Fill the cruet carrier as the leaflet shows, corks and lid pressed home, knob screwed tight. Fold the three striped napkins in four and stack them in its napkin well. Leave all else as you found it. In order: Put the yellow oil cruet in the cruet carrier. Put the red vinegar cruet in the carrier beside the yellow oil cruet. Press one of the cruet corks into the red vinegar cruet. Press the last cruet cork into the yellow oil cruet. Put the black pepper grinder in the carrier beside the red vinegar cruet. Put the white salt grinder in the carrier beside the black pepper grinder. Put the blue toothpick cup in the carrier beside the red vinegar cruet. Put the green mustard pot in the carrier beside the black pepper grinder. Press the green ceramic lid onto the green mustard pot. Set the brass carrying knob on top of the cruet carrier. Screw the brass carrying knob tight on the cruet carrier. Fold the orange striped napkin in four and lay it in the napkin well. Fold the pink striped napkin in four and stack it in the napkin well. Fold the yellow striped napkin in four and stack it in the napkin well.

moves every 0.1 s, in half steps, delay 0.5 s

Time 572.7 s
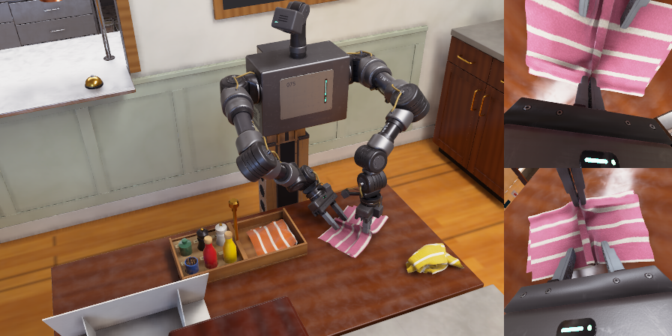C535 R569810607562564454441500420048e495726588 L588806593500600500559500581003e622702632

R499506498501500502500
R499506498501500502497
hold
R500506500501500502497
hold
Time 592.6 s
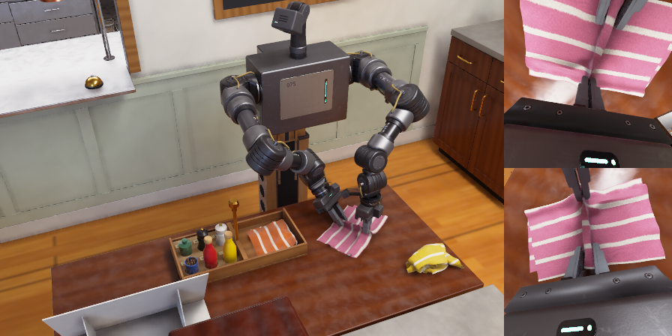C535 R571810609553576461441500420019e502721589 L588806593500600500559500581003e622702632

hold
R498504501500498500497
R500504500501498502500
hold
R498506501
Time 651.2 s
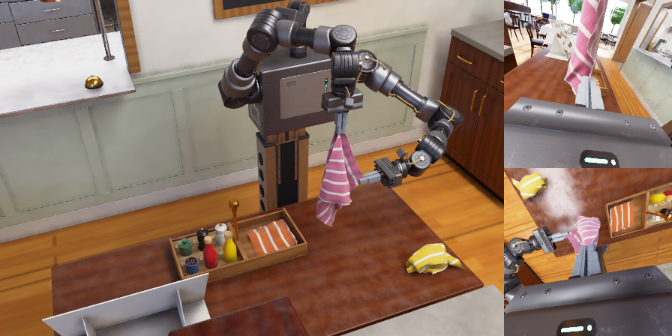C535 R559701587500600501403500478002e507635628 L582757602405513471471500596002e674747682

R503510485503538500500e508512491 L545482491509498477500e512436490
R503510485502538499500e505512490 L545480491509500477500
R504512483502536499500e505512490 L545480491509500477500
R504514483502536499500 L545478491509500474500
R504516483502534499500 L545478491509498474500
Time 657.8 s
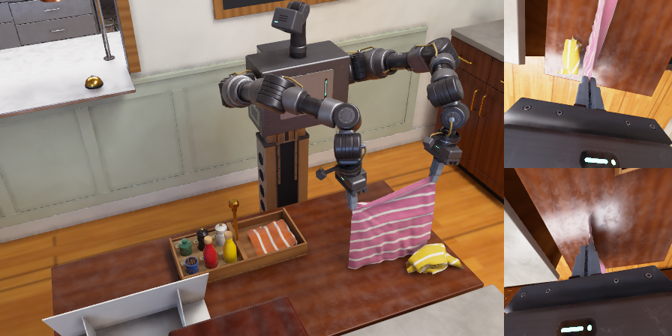C535 R567748556512599498467506594002e508673598 L632744581481597486467507594002e650672654

R486534533499500498500 L486538539499500498500
R486536536e474508488 L484540540e527516519
R484538537 L485542541e527516519
R486540539497500500500 L485544541
R486540539 L485544541498500501500
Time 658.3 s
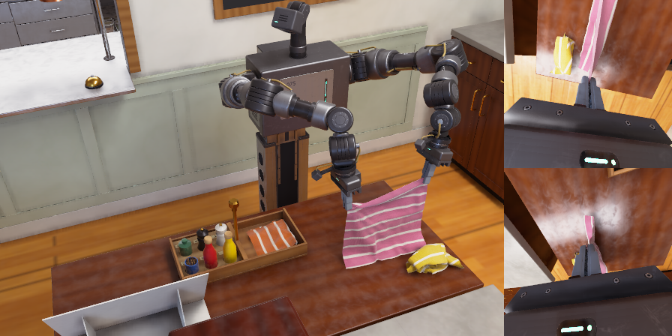C535 R564755564513599496467508594002e500674595 L629752589481597484467509594002e660677659

R488540539 L485542541
R486540539 L485542541
R486540539 L485542541499500498500
R486540539 L485544541
R486540539500500500500 L484542540
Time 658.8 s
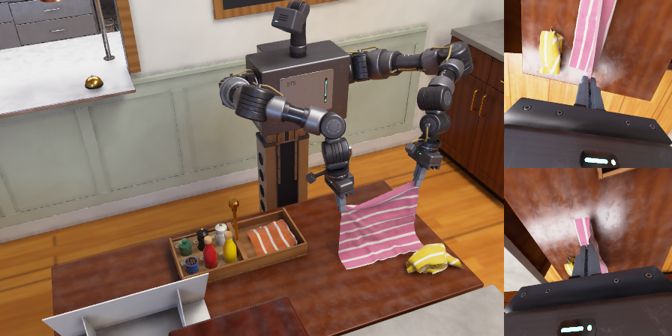C535 R561764572513599494467510594002e494678592 L625762598482597484467510594002e666681663

R486540539499500498500 L485544541
R486540539 L485542541
R486540539 L485542541e508518506
R486540539498500501500 L485542541497500500500
R486540539e505520496 L485544541
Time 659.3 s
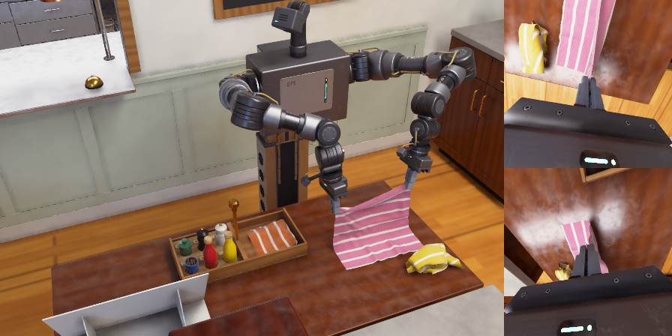C535 R558774581513599494467510594002e491683589 L622772608482597482467511594002e671688667

R487538537497500500500e505518496 L485544541
R486540539e500524494 L485544541
R486542539e503528495 L484542540
R484540537e507528496 L484542540499500498500
R486540539e507526496 L484542540
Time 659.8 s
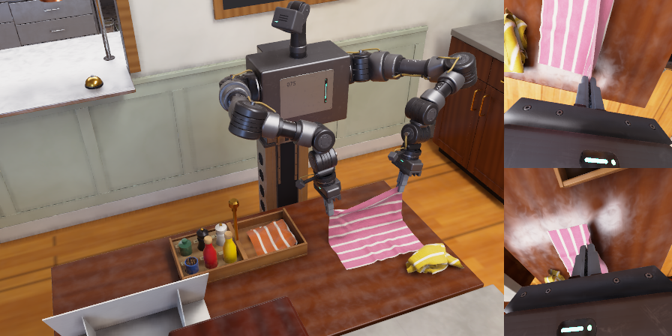C535 R555784591514599493467511594002e491689588 L618782618483597482467512594002e674693669

R486540539499500498500 L485544541
R487540540 L485542541
R486540539 L485542541
R484540537 L486538539497500500500
R486538536497500500500 L487536537
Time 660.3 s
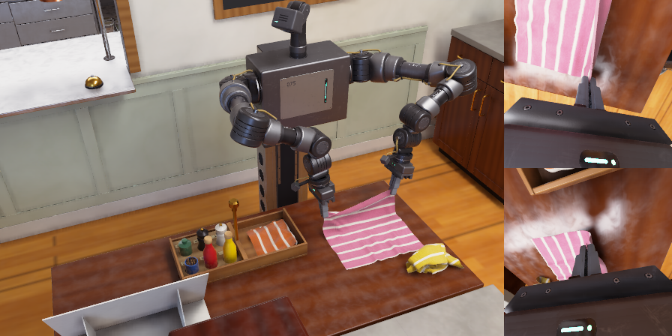C535 R551793600514599492467512594002e492695587 L615793628483597481467513594002e675701669

R487534534 L489528530496500498500
R489528533497500500500 L489520528
R491520526496500498500 L491516523496500498500
R493514522496500498500 L493514522
R495510515496500498500 L494512518497500500500
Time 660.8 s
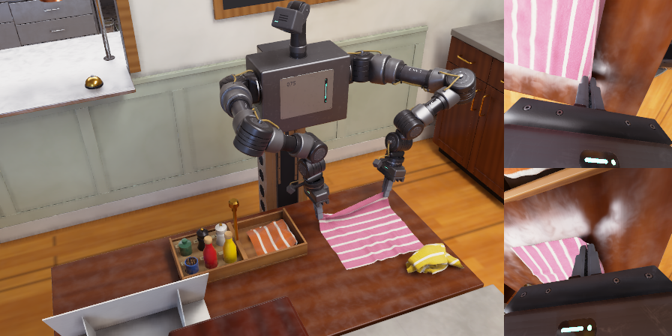C535 R548803609515599491467513593002e495704586 L612803637483596480467514593002e676709669

R496506511 L496508511
R497504505 L498504507
hold
hold
hold
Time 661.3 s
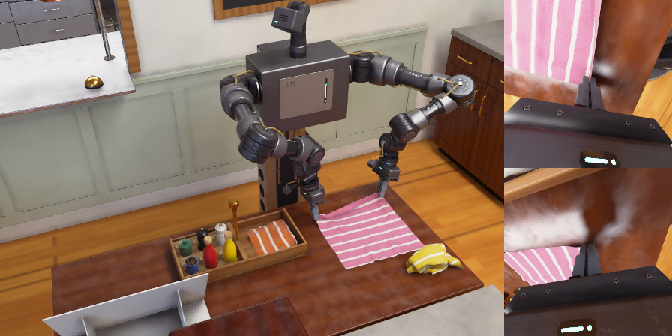C535 R546809615516598488467517593002e498709587 L609808643484596477467517593002e676714669

hold
R500498500500500500532 L500500500499500498528
hold
hold
hold
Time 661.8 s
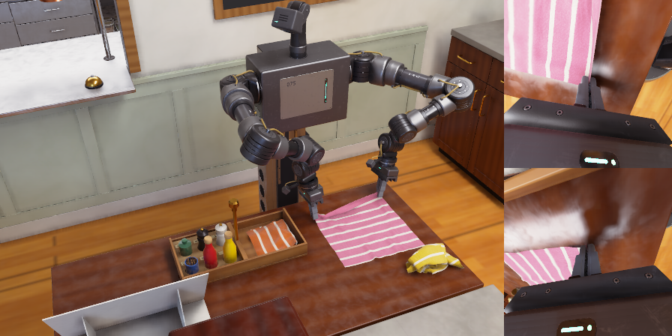C535 R546809617516598487467517593002e499709587 L609808644484596477467517593002e676715670

R500500500
hold
hold
hold
hold
hold
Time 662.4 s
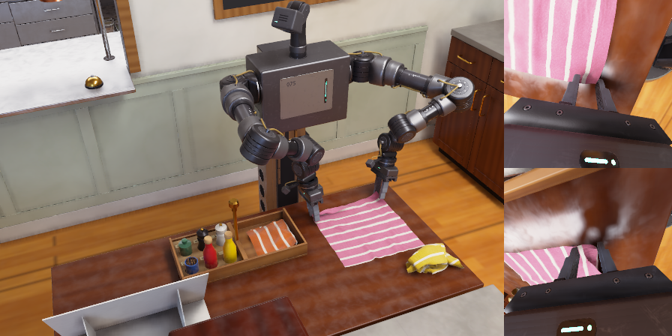C535 R545809617516598488467517593034e498709587 L609808644485596476467518593030e676715669

R500500503 L500500503501500502500
R498502507 L497500505
R495504512501500502500 L496502511504500502500
R491504518504500502500 L495502515
R491504523 L493504519506500500500
R491504526504500502500 L491502521507500502500
R491504526504500502500e513500500 L491502523508500504500
R492504528507500502500 L493498522508500504500
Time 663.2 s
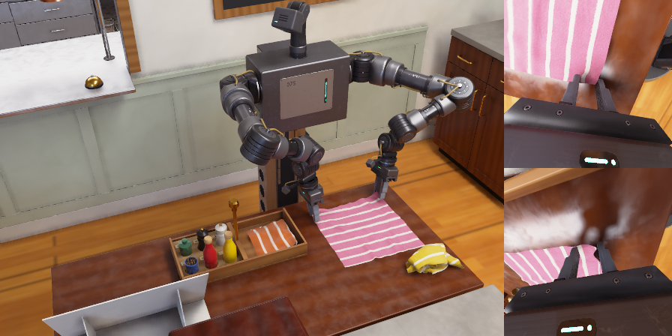C535 R545809617516598488467517593034e499709587 L609808645484596477467517593030e676715669

R492502531 L493494522508500504500
R492500531505500503500 L493488516508500504500
R491500529505500503500 L495480510
R492498528507500502500 L498470504504500502500e499464496
R492492525506500500500 L500464500504500502500
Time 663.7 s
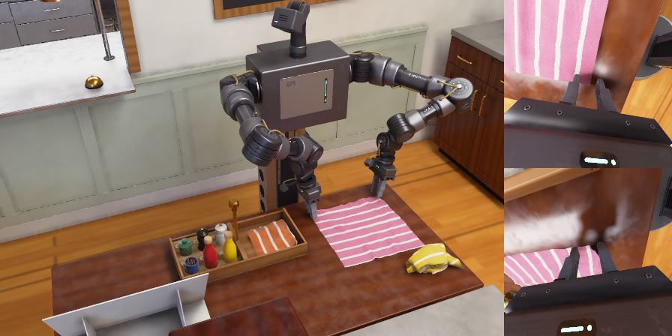C535 R543810623515599491467514593034e501710588 L607809650482597482467511594030e676716669

R494482518504500502500 L502462499
R496470508504500502500 L502462496504500499500
R500460503504500502500 L504462489
R500454497504500502500 L506464479505500496500
R502452493504500502500 L508468469505500496500
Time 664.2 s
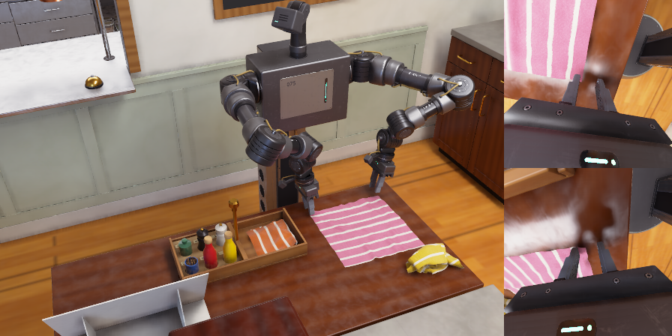C535 R542810630513599496466508594034e503711588 L606805653480597487467506594030e675710668

R504454483 L512468461506500495500
R509456474503500503500 L513470457505500493500
R513460460501500504500 L513468457505500493500
R517462452502500506500e477456501 L515470459506500492500
R517464446e480458504 L515470459506500492500
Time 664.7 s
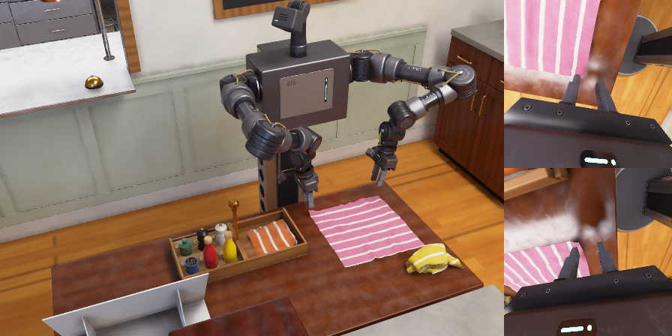C535 R541802631512599499466505594034e502702588 L607796650482598490467503594030e674701667

R520464446501500504500 L515472456505500493500
R522466445501500504500 L515476453502500493500
R520470443501500504500 L515484453504500492500
R523474441500500506500 L518490450504500492500e472478476
R522482439 L517492449502500493500e473484478
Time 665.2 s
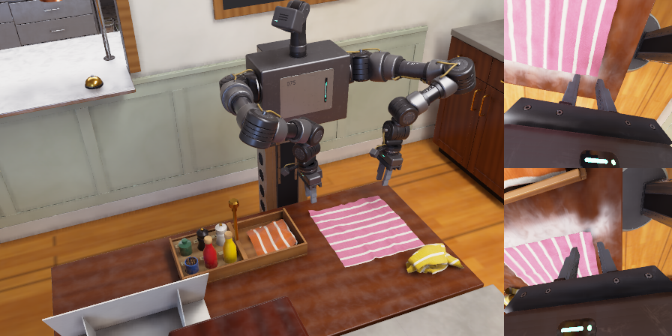C535 R544792623508600501466502594034e496692588 L610789640487599495467501594030e670693664

R523488438498500504500 L517494449502500493500
R523492438498502504500 L518494450502500493500
R525492440497500505500 L518494450502500493500
R523492444498500504500 L516494455502500493500
R518494456498500504500 L511496464502500493500
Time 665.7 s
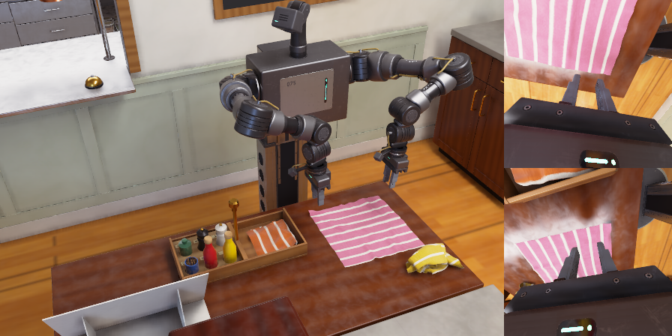C535 R549785609505600502466500594034e495686589 L614784629493600498467500594030e664687659

R511496470 L508496475
hold
R502498496 L502498496
R500500500
hold
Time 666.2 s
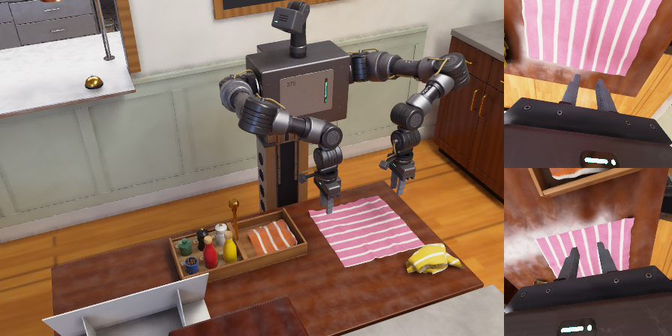C535 R554783595501600501466500594034e499686590 L618783617498600500467500594030e659686654

hold
R500508503500500500513 L498508501500500500517
R501516504 L500516503
R504532507e513516500 L501532504500502500500
R504544507500502500500 L501544504
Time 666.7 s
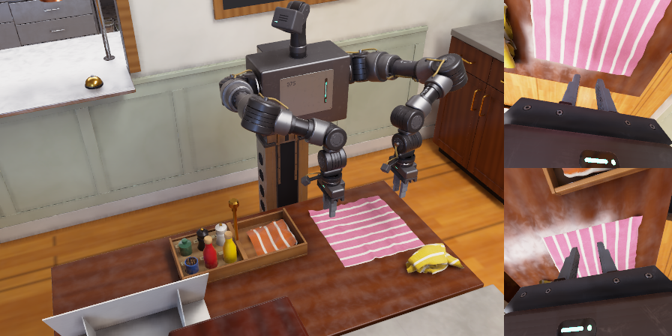C535 R555782592500600500467500594034e500686591 L619782615500600500467500594030e658686653

R503554510 L502556506500502500500
R503556510500502500500 L501558504500502500500
R505556512499502498500 L501558504e497534490
R505556512 L502556506500502500500
R502554512500502500500 L501552504
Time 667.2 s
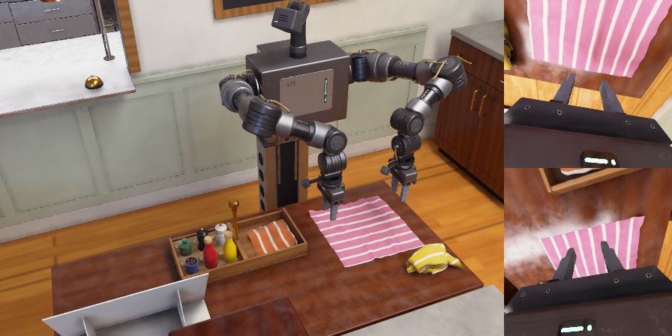C535 R555788593500600500467500594047e502689590 L619788615500600500468500595047e658690652

R502548509500502500500 L501548504500502500500
R502542506 L500540503
R501534502 L500532503
R498528501 L500528500
R498524501 L500524500
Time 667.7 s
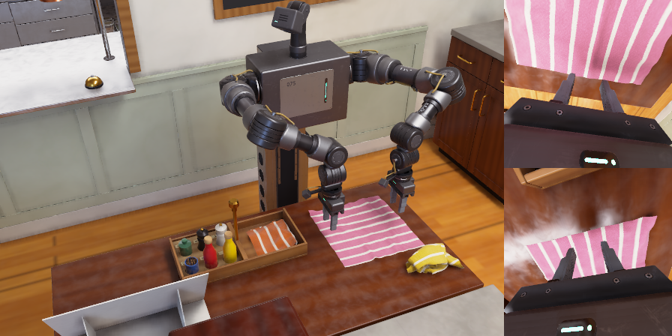C535 R556801595500600500468500595047e505699590 L619801616500600500469500595047e658699650

R500518500 L500518500
R502512499 L500512500
L500506500
R498502501
R498500501
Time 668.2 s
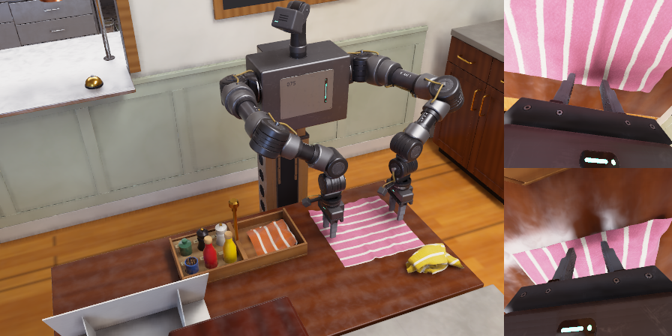C535 R557810596500600500469500595047e506706589 L619809616500600500469500595047e657705649

hold
hold
L500500500
R500502500 L500502500
R500504500 L500504500
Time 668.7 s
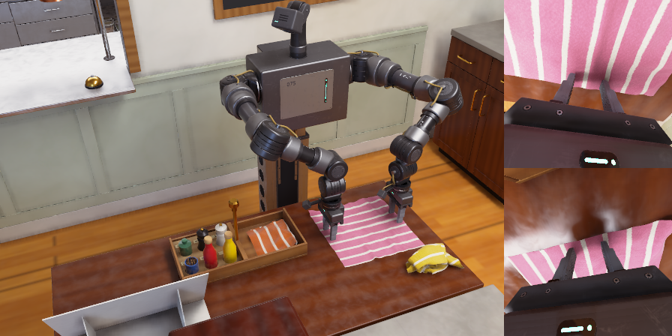C535 R557811596500600500469500595047e506707590 L619811617500600500469500595047e657706649

R500506500 L500506500
R500506500 L500506500
R500506500 L500506500
R500506500 L500506500
hold
L500506500
hold
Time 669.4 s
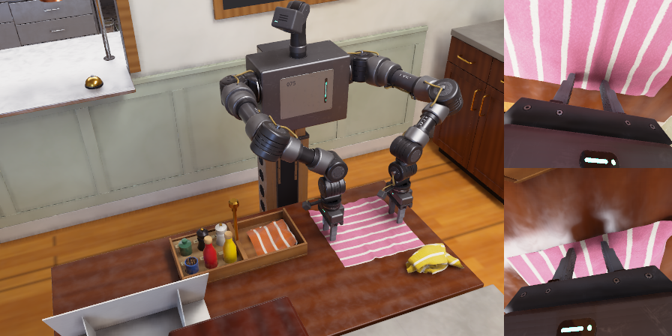C535 R557812596500600500469500595047e506708590 L619812616500600500469500595047e657707649

hold
R500506500500500500497 L500506500500500500497
L500506500500500500508
R500504500
R500504500500500500496 L500504500
R500504500500500500508 L500504500500500500497
R500504500500502500497
hold
L500506500500500500497
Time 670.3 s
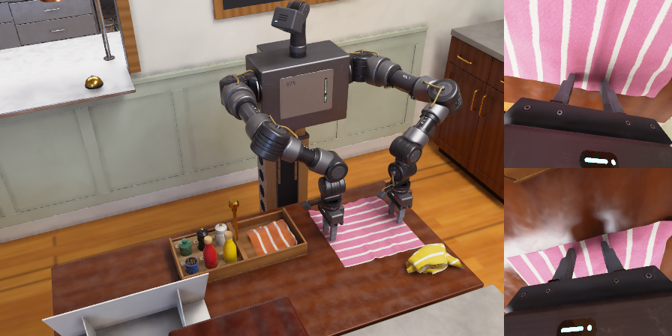C535 R557812596500600500469500595047e507708590 L619812616500600500469500595045e657707649

R500506500500500500497
L500504500500500500497
R499506498500500500497
L500506500501500502497
R500504497500500500497
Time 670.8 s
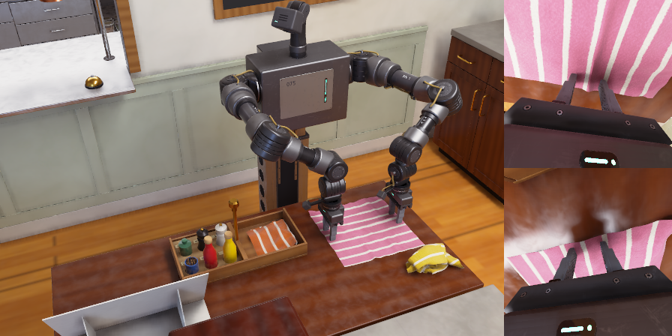C535 R557812596500600500470500595042e507708590 L619812616500600500469500595039e657707649

L500506500500500500497
R500506497500500500497
L500504500500500500497
R500504500500500500497
L500506500500500500497
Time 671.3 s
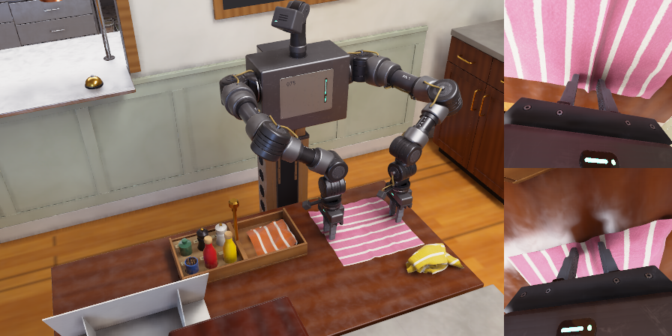C535 R557812597500600500469500595034e507708590 L619812616500600500469500595033e657707649

R499506498500500500497
L500506500500500500497
R500506497500500500497
L502506499501500502497
R500504497500500500497
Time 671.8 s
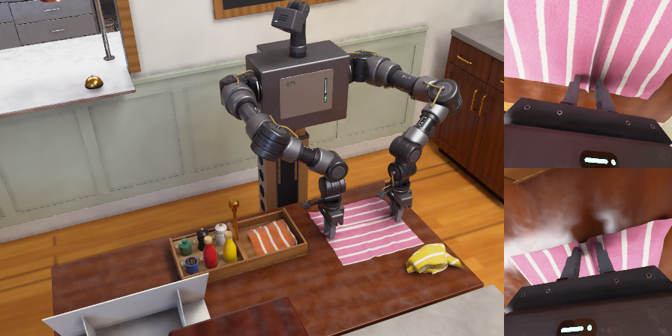C535 R557812596500600500469500595028e507708590 L619812616500600500469500595025e657707649

L502506499500500500497
R500506500502500499497
L501506502500500500497
R500506500500500500497
L501504502500500500497
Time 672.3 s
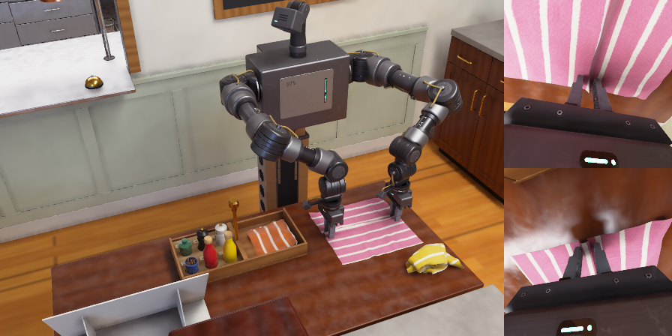C535 R557812596500600500469500595020e507708590 L619812616500600500469500595019e657707649

R500506497500500500497 L500506500
L500506500500500500497
R499504498500500500497
L500506500501500502497
R500506500
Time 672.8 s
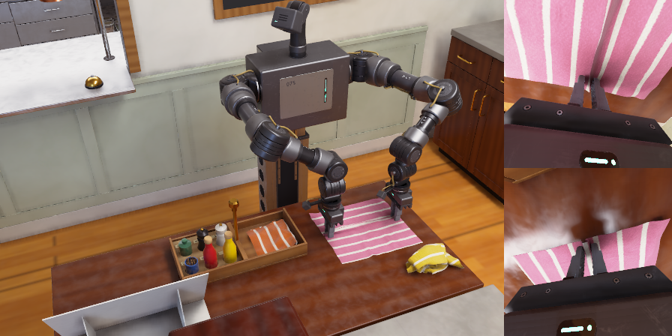C535 R557812596500600500469500595014e507708590 L619812616500600500469500595012e657707649

hold
hold
R500506497502500499496
R500506497502500499508
hold
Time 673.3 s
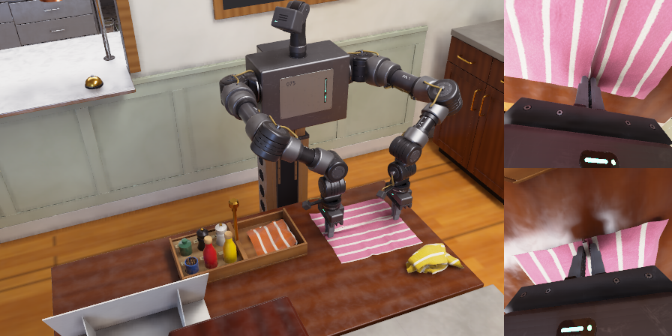C535 R557812596500600500469500595011e507708590 L619812617500600500470500595002e657707649

hold
hold
hold
R500504500500500500505 L502504499500500500497
R500502500 L502502499
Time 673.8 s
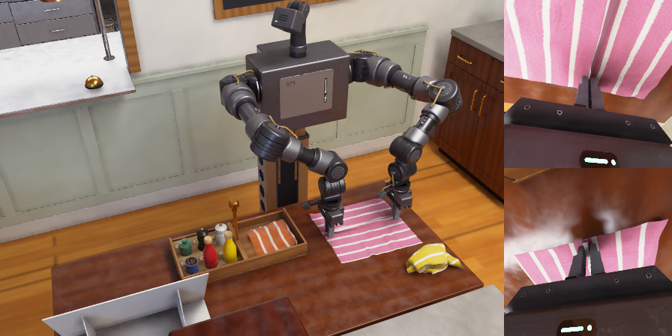C535 R557812596500600500469500595011e506708590 L619812617500600500469500595002e657708649

R502496499 L503496500
R502488499 L501488502500500500505
R500480500 L500480500
R498474501 L498474501
R498472501 L498470501
R500470500498502501500 L500468500
R502466499498500501500 L499468498500498500500
R500462500 L497464500
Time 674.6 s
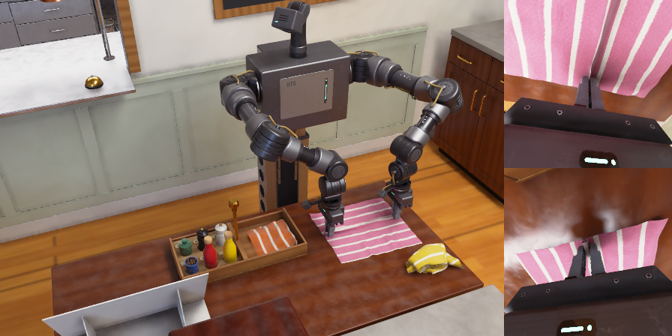C535 R557810596500600500469500595010e506707589 L619810616500600500470500595002e657706649

R497456497500496500500 L497456503500496500500
R496448495500494500500 L495448504500494500500
R495440494500492500500 L491440505500494500500
R494436492500494500500e485446504 L487436506502494499500e498452507
R492436491500494500500 L485436507502494499500e495450507
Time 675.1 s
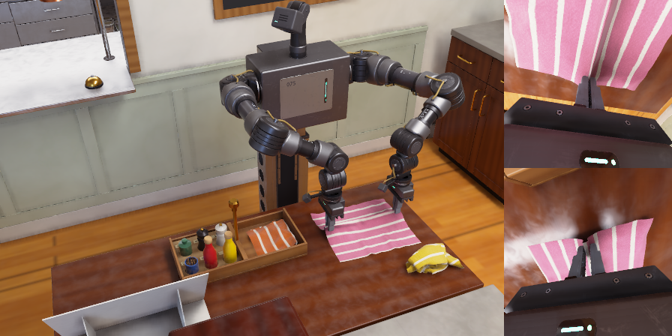C535 R557803596500600500469500595010e505701589 L619803616500600500469500595002e658701650

R489440491501492502500 L481440508501492502500e492454506
R488448489501490502500 L479448512501488502500
R487456488500486500500 L475454514500484500500
R483462486500480500500 L464460520500480500500
R477464483500474500500 L453464525500476500500
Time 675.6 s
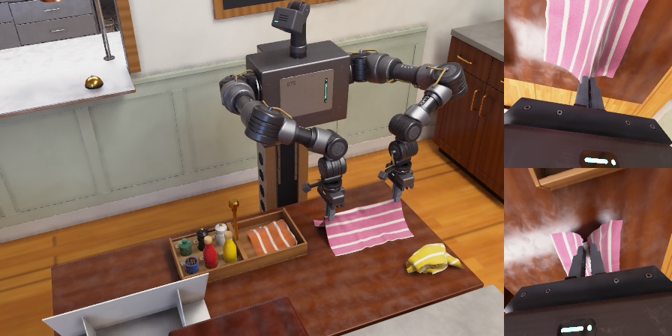C535 R556789595500600499464501593010e502690590 L617789618500600500464500593002e658691652

R473464478500472500500 L442466534502474499500
R472468476500474500500 L433468539502474499500
R473474478500474500500 L431472540500472500500
R477480483500474500505 L434480540501472502500
R482488489500476500500 L445490537501476502500
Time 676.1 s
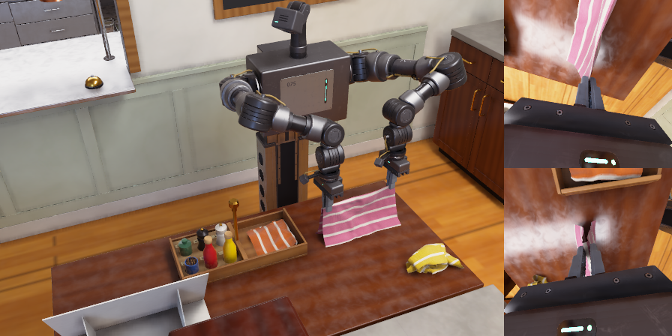C535 R552778592500600500452500587010e496682591 L610778622500600499451500587002e656684653

R488494495500478500500 L452496533501480502500e469488482
R490498498500482500500 L456498529500482500500
R491500502500484500500 L459500529500484500500
R488502505500486500500 L462502527500486500500
R488502508500488500500 L465502527501486502500
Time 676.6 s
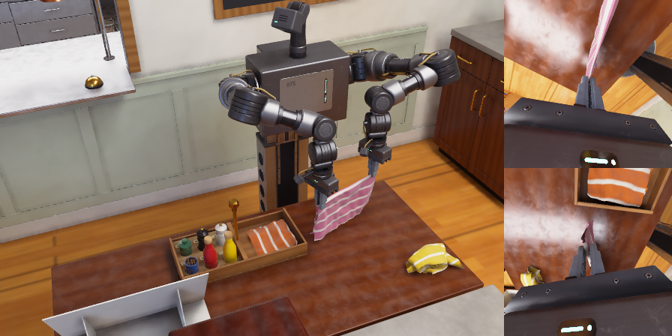C535 R546772587500600500434500575009e490677591 L595772631500600500434500575002e648679649

R488502508500488500500 L470502526501486502500
R489504509500488500500 L473504523500488500500
R491504508500490500500 L479504518500490500500
R494502505500494500500 L486504512
R497502503
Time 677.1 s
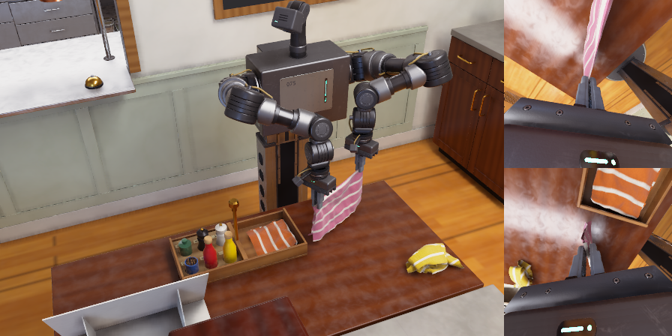C535 R543772587500600500424501565009e488676591 L585772638500600500424500565002e640678644

hold
R501500502
hold
hold
hold
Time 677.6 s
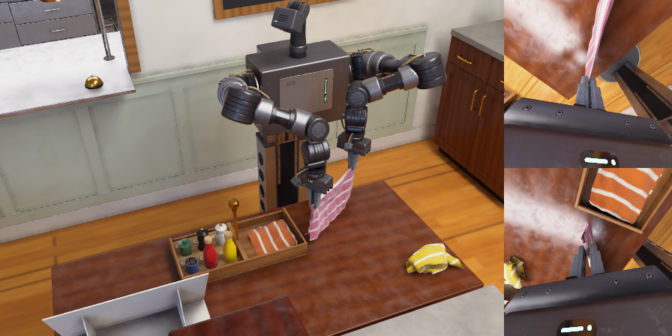C535 R541773589500600500420501560009e486676591 L581773642500600500420500560002e636678642

hold
hold
hold
hold
hold
hold
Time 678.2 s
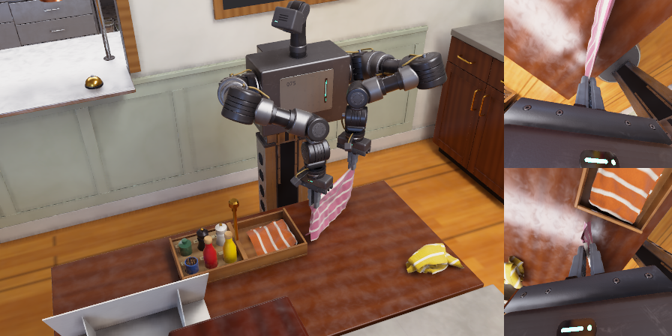C535 R542773589500600500420501560009e486676591 L581773642500600500420500560002e636678642

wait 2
R500504500500498500500 L498504501500498500500
R500510500 L498508501
R501518502e510506499 L500518500
R504524499501500502500 L503524497
R509524495 L509526492
R515522490 L515522490
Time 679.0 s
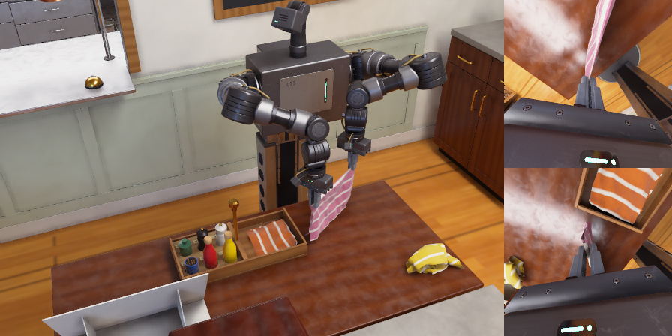C535 R542773589500600500420501560009e486676591 L581773642500600500420500560002e636678642

R520520486 L520520486
R524518485 L523518483
R524518485 L524520482
R524522482 L527522482500500503500
R524526482 L527526482501500504500
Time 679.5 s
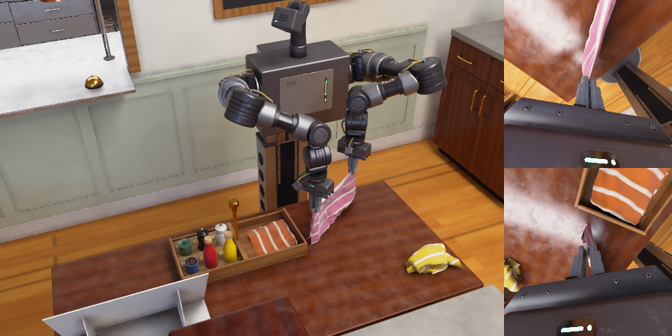C535 R543778588500600500420500559009e489679590 L582778641500600501420500559002e637683641

R526528481501500502500 L526528481502500506500
R527528482 L526530481504500505500
R529528481500500503500 L526530481505500506500
R527530482 L527530482505498506500
R527532482501500502500 L529530481504500507500e530524517
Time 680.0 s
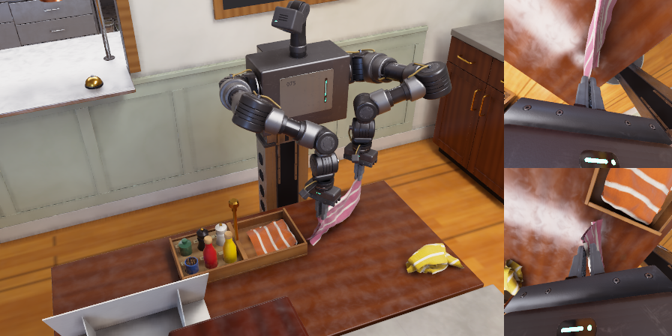C535 R549783584500600500420499559009e495684590 L588783636499600501420498559002e644688643

R527532480501500502500 L529532481504500507500e526524515
R527532480501500502500 L527532480504500507500
R527532480501500502500 L527532480506500508500
R526534481501500502500 L529532481506500508500
R527532480501500502500 L529532481504500507500
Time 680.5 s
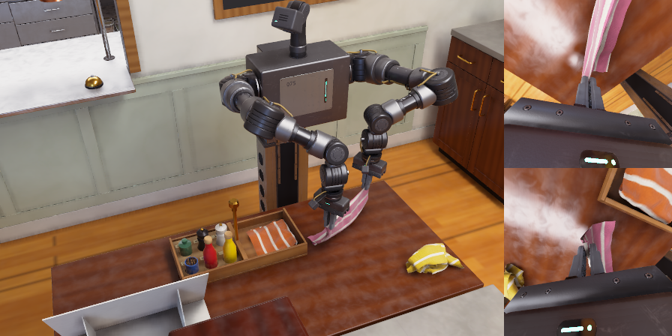C535 R555790579498600501419497559009e504690591 L594790632494600505420492559002e651696646

R529532481 L526532481504498507500
R529532481500500503500 L526532481504500507500
R529532481500500503500e547546521 L529532481506500508500
R529530481e545552522 L527530482505500506500
R526530481501500502500e545556525 L526528481505500506500
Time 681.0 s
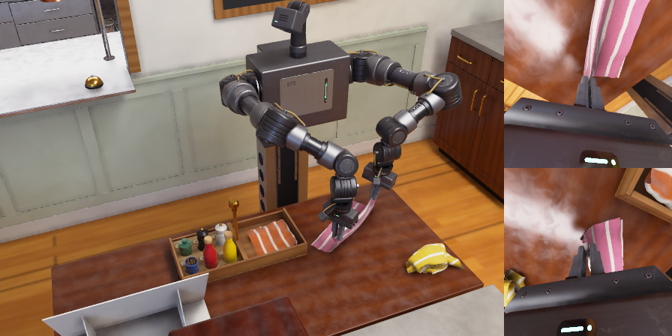C535 R562798574496600503420495559009e514698593 L601798627487599509421484559002e656702649

R520526483e545548525 L520522483502500506500
R520522486e540540526 L518520487502500506500
R517512486 L518512487
R515512490 L515512490503500503500
R512506492 L511506491
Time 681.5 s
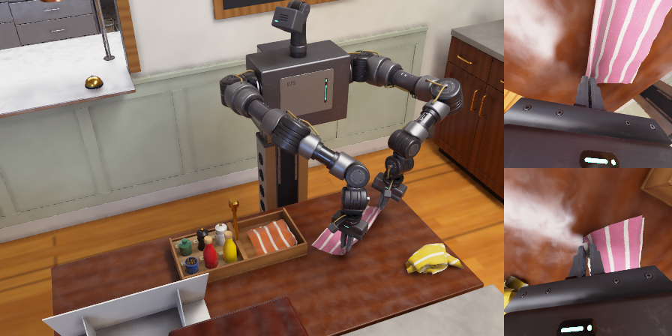C535 R568805570495600504420493559009e525709598 L607806622482597514422477558002e658707650

R509504495 L506504495501500502500
hold
L502500499
R500500500 L500500500
hold
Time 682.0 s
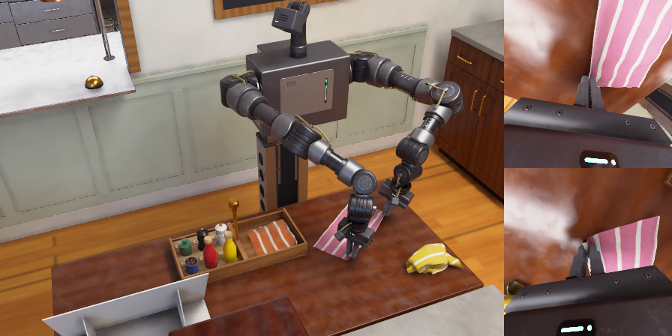C535 R572809567494600504420493559009e533717604 L611809619478596516422473557002e659711650

hold
hold
hold
R500500500500500500517 L500500500501500502522
hold
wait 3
